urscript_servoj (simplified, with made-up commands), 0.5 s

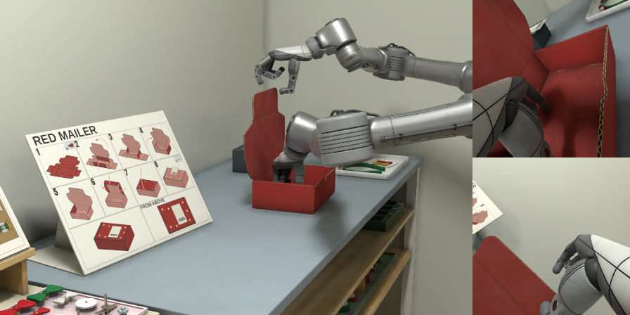R joints 83 53 -62 116 41 -74 73, 709 -67 1059, 39 9 -92, 89 21 40, 31, tips 14 18 123, 16 83 124, 6 47 80, -11 44 71. L joints 71 46 -79 111 56 -48 38, 629 15 777, 0 -1 -100, -62 79 -1, 60, tips 10 2 133, 16 -102 135, 7 -47 80, -11 -43 71. Torso joints 569. Camera 222 1728 1259, 30 -93 -21, -95 -31 0
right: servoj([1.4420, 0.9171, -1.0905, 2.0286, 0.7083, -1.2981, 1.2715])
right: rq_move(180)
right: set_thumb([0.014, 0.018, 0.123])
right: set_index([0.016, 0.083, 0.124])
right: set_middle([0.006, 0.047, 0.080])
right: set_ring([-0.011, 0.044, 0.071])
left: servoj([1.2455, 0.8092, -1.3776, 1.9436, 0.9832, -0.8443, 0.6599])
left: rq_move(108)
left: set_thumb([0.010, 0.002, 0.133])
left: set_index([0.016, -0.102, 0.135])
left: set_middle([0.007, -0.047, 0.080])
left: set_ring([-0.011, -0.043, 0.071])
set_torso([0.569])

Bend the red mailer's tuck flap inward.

right: servoj([1.4064, 0.9114, -1.1250, 2.0308, 0.6476, -1.2693, 1.3001])
right: set_thumb([0.015, 0.018, 0.123])
right: set_middle([0.007, 0.046, 0.080])
right: set_ring([-0.011, 0.043, 0.071])
left: servoj([1.2178, 0.8042, -1.3836, 1.9332, 0.9542, -0.8260, 0.6645])
left: rq_move(145)
left: set_thumb([0.011, -0.006, 0.134])
left: set_index([0.016, -0.101, 0.135])
set_torso([0.568])
